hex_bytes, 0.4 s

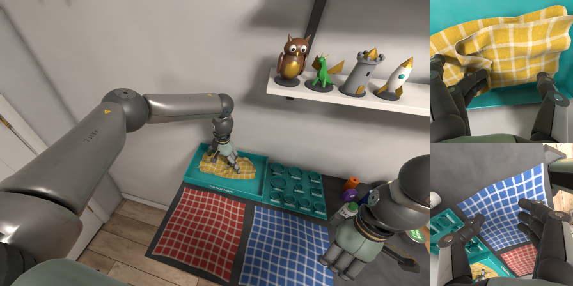R 312 532 150, -1 100 -2, -64 -2 -77, 54, tips 0 -37 145, 23 35 147, 0 35 147, -23 35 147. L 34 626 547, 3 99 15, -87 -4 50, 83, tips 0 71 146, 23 -89 138, 0 -31 145, -23 -33 147. Base. Camera 650, 0 69 72, 100 0 0

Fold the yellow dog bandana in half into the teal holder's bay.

80080080080080080091080080080080080080080080080080080080080180182686B8017EE4BD8008217F5800800800800800800800800800800800800
